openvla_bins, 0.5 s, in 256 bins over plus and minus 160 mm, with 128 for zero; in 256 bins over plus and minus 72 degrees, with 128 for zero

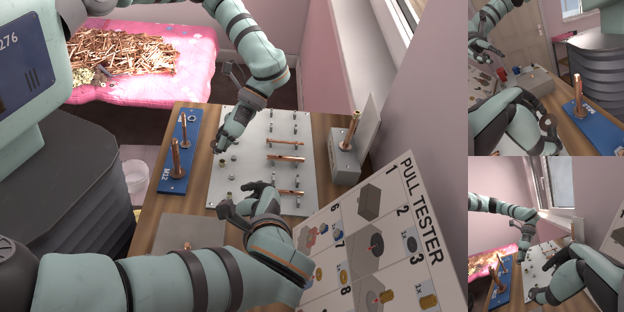R 4 66 617, -61 -4 79, 70 -50 52, 21, tips 13 16 104, 13 62 106, 5 37 62. L -41 -24 827, -52 54 66, 14 -71 69, 14, tips 14 -20 91, 14 -57 92, 6 -37 57. Base. Camera 668, 4 -69 -72

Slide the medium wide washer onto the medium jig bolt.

128 128 128 128 128 128 67 128 128 128 128 128 128 128 128 128 74 72 145 126 145 146 0 128 127 128 129 129 128 128 127 126 128 128 128
